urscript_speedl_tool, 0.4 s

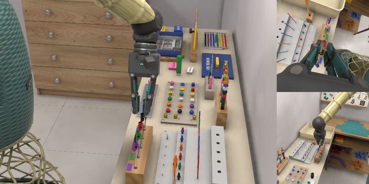R 7 575 865, -6 91 -42, -99 0 15, 18. Camera 744, 0 52 85, 100 0 0

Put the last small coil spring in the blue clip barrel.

speedl(in_tool([-0.049, -0.070, -0.045, 0.00, 0.00, 0.00]), a=5)
rq_move(214)
